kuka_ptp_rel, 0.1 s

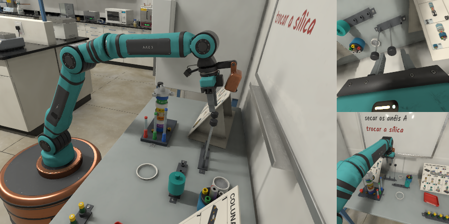R joints 9 23 59 0 81 1, 924 -144 259, 29 -5 -96, 18 98 0, 42. Camera 855 -831 588, -12 87 -49, 98 18 7

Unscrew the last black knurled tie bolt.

PTP_REL {A1 -0.61, A2 -0.89, A3 0.28, A4 -0.54, A5 1.27, A6 7.84}
